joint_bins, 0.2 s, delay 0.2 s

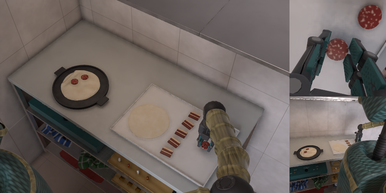R joints 127 48 33 98 -67 -62 31, 757 -390 50, -1 0 -100, 2 -100 0, 34. Torso joints 553. Camera -17 -600 1340, 51 35 -78, 55 -83 -1

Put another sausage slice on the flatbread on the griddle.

128 128 128 128 128 128 128 75 128
